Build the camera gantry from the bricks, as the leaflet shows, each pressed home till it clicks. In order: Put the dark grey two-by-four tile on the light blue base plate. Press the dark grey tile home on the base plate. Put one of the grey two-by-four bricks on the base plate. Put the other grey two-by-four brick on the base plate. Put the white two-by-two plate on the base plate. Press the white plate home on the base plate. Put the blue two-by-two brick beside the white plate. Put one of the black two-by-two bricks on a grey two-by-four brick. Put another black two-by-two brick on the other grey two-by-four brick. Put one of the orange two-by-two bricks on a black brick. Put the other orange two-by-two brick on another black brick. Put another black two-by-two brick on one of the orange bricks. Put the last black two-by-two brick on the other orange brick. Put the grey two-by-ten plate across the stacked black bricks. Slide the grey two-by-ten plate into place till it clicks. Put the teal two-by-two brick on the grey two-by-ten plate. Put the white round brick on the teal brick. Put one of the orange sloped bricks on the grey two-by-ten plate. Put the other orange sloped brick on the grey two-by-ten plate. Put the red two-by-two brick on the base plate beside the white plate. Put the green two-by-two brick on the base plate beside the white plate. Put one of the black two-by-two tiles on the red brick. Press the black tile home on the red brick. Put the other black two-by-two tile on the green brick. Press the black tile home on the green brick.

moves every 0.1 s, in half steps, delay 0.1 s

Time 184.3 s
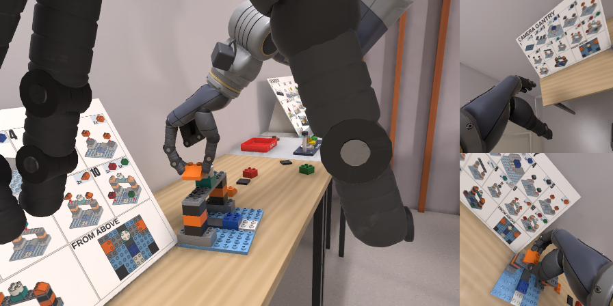C514 R480537375500600500403500524025t515526624i524567625m506567625r490542556l478541551e552501431 L494507276500600500598500480096t515512623i521394624m504394625r487393622l472396602e553522282

R503522501
R502510499
hold
hold
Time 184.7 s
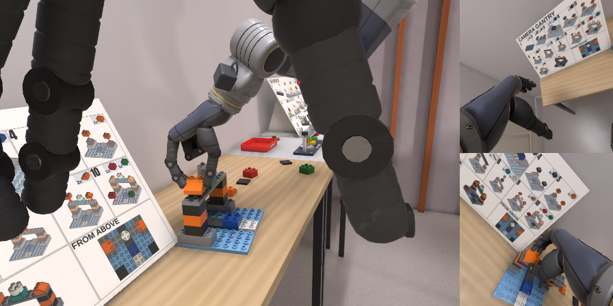C514 R480541375500600500403500524025t515526624i524567625m506567625r490542556l478541551e554503430 L494507276500600500598500480096t515512623i521394624m504394625r487393622l472396602e553522282

hold
hold
R503500501
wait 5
R503498503
hold
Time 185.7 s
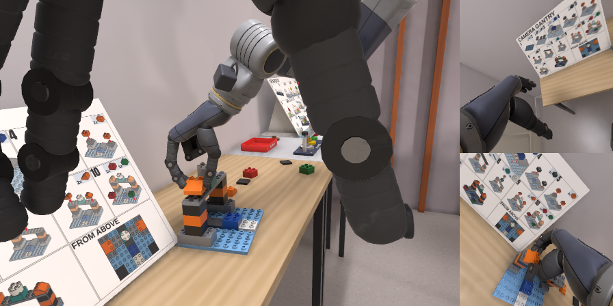C514 R480541375500600500403500524025t515526624i524567625m506567625r490542556l478541551e554503430 L494507276500600500598500480096t515512623i521394624m504394625r487393622l472396602e553522282

R503500501
hold
hold
R497502499500504500500
R493504499500506500500
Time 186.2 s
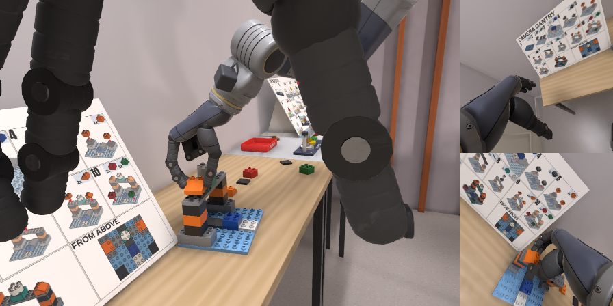C514 R480542375500600500403500524025t515526624i524567625m506567625r490542556l478541551e555503431 L494507276500600500598500480096t515512623i521394624m504394625r487393622l472396602e553522282

R495506498500504500500
R499506498
R500506500
R500506500
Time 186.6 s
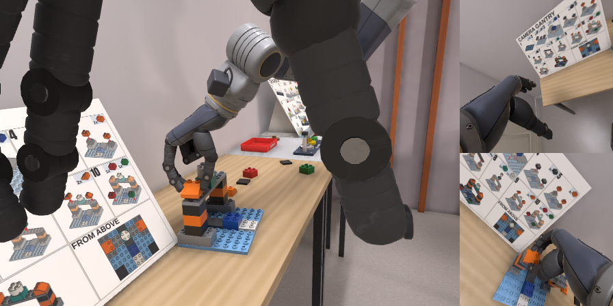C514 R479543375500600500404500527025t515526624i524567625m506567625r490542556l478541551e554504429 L494507276500600500598500480096t515512623i521394624m504394625r487393622l472396602e553522282

R501504497
R505502496
R507502497
R510502502
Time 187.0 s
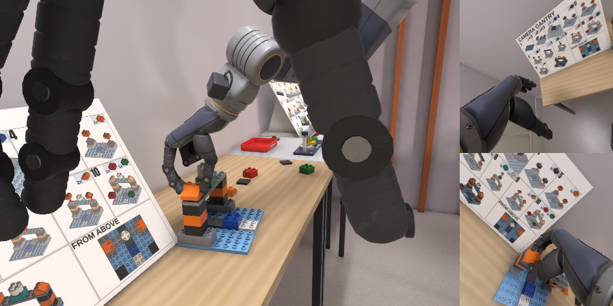C514 R479544374499600500404500527025t515526624i524567625m506567625r490542556l478541551e554504429 L494507276500600500598500480096t515512623i521394624m504394625r487393622l472396602e553522282

R507502506
R501502508
R498502505
R494502501
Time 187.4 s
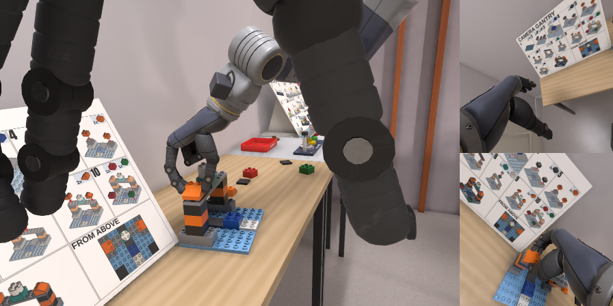C514 R479544375500600500404500527025t516526624i524567625m506567624r490542556l478541551e555504429 L494507276500600500598500480096t515512623i521394624m504394625r487393622l472396602e553522282

R498502496t502532488r500501500e491494500
R503506497
R505514498
R506524499
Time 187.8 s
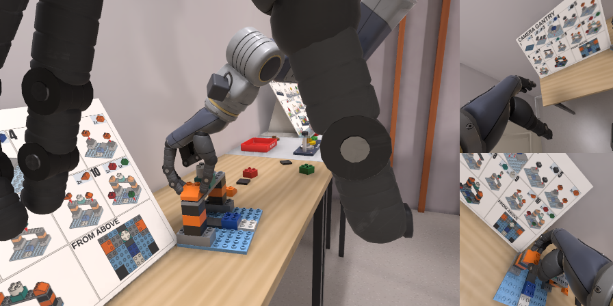C514 R479544375499600500404499527025t515526624i524566625m506567624r490543556l478541551e554504429 L494507276500600500598500480096t515512623i521394624m504394625r487393622l472396602e553522282

hold
R506518499t504533487i498483495
R504518498501500497500
hold
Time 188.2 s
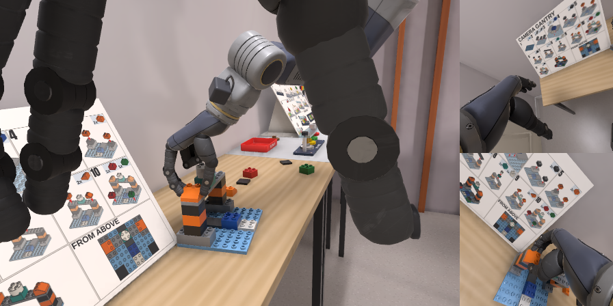C514 R479545375498600500404499527025t515526624i524567625m506567624r490543556l478541551e555504429 L494507276500600500598500480096t515512623i521394624m504394625r487393622l472396602e553522282

hold
R506508499t502526491i498487496m500488496
R506498499t501509498i499495499m500496499
R504498498t500499500i500501500m500500499
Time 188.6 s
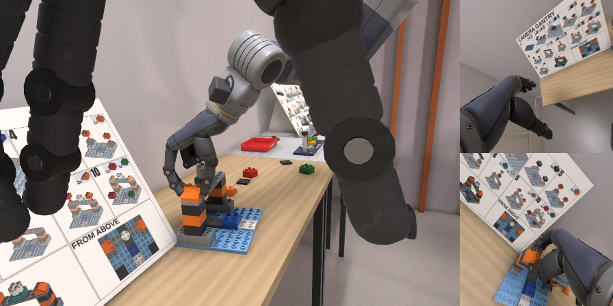C514 R479545375499600500404499527026t515526624i523567625m506567625r490543556l478541551e554504429 L494507276500600500598500480096t515512623i521394624m504394625r487393622l472396602e553522282

R504494498t500498500i500502500m500502500
R504474500t500497500i500503500m500503500
R503450501t500497500i500504500m500504500e482484508
R503428503t500488500i500511500m500512500r500498503l500499501e472474511
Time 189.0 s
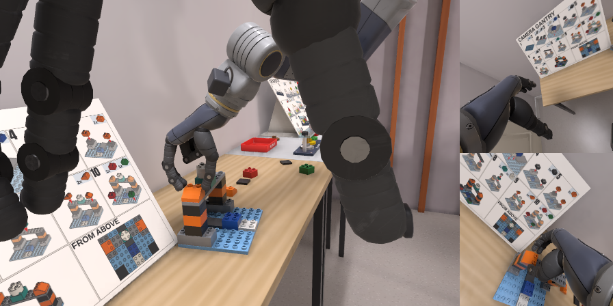C514 R479541375500600500404500527032t515523624i523570625m506570625r490543556l478541551e554504429 L494507276500600500598500480096t515512623i521394624m504394625r487393622l472396602e553522282

R504416509i500511500r500499503l501498505e473472512
R510430537500502500500m500507501r500498507l500499504e497480523
R518460569500504500500l500499503e532492536
R523500584500504500500m500501500r500500504l500500502e564504539
